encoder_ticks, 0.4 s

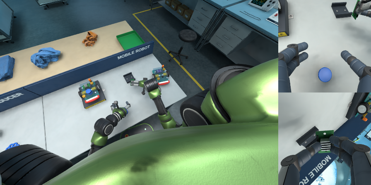R joints -8 -15 130 -8 -81 -63, 491 -116 964, 63 55 -54, -13 77 63, 15, tips 0 -15 145, 12 18 146, -12 17 146. L joints -37 -38 143 25 -49 94, 342 33 976, 72 -14 -68, -16 -99 4, 67, tips 0 43 145, 12 -42 146, -12 -42 146. Torso joints 649. Base. Camera 88 -20 1634, 41 -14 -90, -33 -94 0
1961,1872,3531,1953,1125,1329,15,0,-15,145,12,18,146,-12,17,146,1622,1621,3672,2331,1485,3122,67,0,43,145,12,-42,146,-12,-42,146,649,0,0,2048

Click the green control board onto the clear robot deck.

1995,1834,3547,2002,1113,1833,0,0,1,138,12,6,143,-12,5,142,1505,1552,3612,2297,1611,3130,68,0,43,145,12,-42,146,-12,-42,146,649,0,0,2048
